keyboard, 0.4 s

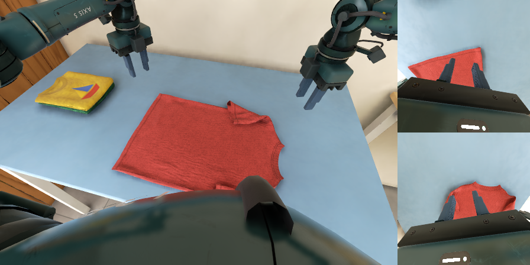R 285 339 380, 0 100 1, 9 1 -100, 40. L -191 348 529, -1 100 0, 70 1 72, 40. Base. Head 15 52. Camera 1286, 0 79 62, 100 0 0

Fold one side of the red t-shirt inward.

B 10 51 -0.1
